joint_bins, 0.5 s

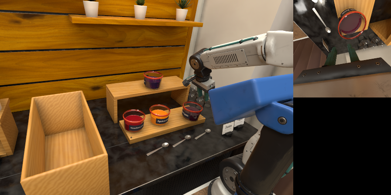R joints 5 -13 126 -26 64 -85, 601 -150 196, 6 -40 -91, 100 3 5, 35. Camera 64 482 586, 77 -42 -48, -45 -89 7

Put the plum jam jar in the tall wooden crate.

144 141 134 162 116 111 81
